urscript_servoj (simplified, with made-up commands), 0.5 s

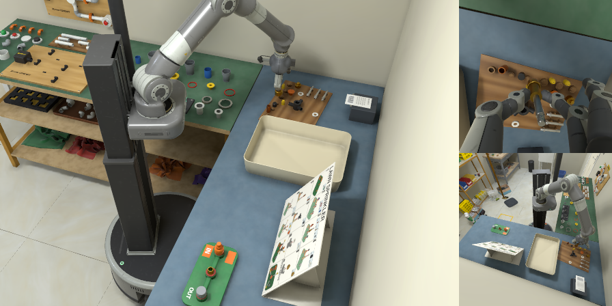R joints -32 44 2 90 -7 47 -59, 574 368 118, 3 12 -99, 23 97 12, 16, tips 0 -21 175, 30 98 175, 0 19 178, -30 99 175. Torso joints 828. Base. Camera 337 -1371 1413, 0 70 -71, 100 -1 0
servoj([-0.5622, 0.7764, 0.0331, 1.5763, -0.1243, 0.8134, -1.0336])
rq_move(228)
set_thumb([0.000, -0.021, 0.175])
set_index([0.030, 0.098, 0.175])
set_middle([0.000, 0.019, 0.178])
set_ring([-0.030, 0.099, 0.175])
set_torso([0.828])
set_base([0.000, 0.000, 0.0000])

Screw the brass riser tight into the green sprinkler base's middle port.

servoj([-0.3285, 0.6374, 0.0488, 1.6874, -0.1278, 0.8726, -1.2739])
rq_move(253)
set_thumb([0.000, -0.002, 0.168])
set_index([0.030, 0.096, 0.176])
set_middle([0.000, -0.009, 0.164])
set_ring([-0.030, 0.097, 0.176])
set_base([0.000, 0.000, -0.0005])
